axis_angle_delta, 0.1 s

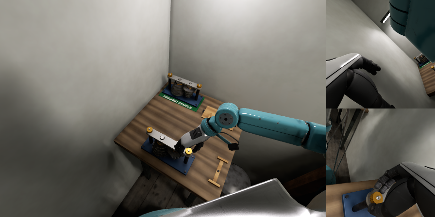R 318 -190 137, -1 -1 -100, 13 99 -1, 33, tips 15 22 124, 24 71 126, 7 70 126. L 129 362 487, 49 -23 -84, -73 42 -54, 96, tips 15 12 123, 21 -106 124, 4 -106 125. Base. Head -16 50. Camera 96 -21 708, 62 -18 -76, -27 -96 0

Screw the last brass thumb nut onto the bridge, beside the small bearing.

right position: 0.1 0.1 0.0; rotation: 0.00 0.00 1.00 1.5; gripper: 3.2; thumb: 0.0 0.0 0.0; index: 0.0 -0.1 0.0; middle: -0.1 0.0 0.0
base: 0.0 0.0 0.0
